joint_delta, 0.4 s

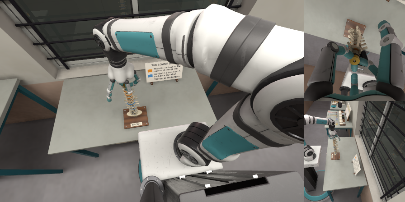R joints -39 -9 121 0 68 165, 352 239 388, 1 0 -100, -59 -81 0, 19, tips 0 -17 131, 89 -29 145, 11 14 132, -10 14 132, -90 -29 145. Torso joints 653. Base. Camera 5 177 861, 47 -8 -88, -16 -99 0

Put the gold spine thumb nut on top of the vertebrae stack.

R500501499500500430502t500499500i500500500m501500500r500501500l500500500
